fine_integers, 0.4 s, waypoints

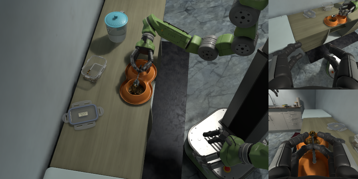R 466 -387 89, 75 61 -25, 64 -77 3, 22, tips 18 -19 146, 18 19 147, -18 6 143, -18 -7 142. L 560 101 227, 25 -68 -69, -94 -34 -1, 64, tips 18 40 147, 18 -40 147, -18 -40 146, -18 40 146. Camera 969 273 1128, -33 -46 -82, -81 59 0
46638,-38721,8884,-20779,-7701,-16226,2186,1843,-1905,14647,1842,1882,14668,-1842,599,14264,-1842,-661,14226,55998,10106,22678,20720,-14605,8997,6449,1842,4033,14673,1842,-4016,14657,-1842,-4028,14636,-1842,4033,14629

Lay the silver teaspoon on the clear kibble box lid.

46687,-38597,9237,-21675,-6707,-15086,2171,1843,-1908,14703,1842,1915,14703,-1842,-1236,13174,-1842,1179,13147,55978,10142,22683,20716,-14606,9001,6402,1842,3976,14668,1842,-4049,14659,-1842,-4090,14636,-1842,4094,14629
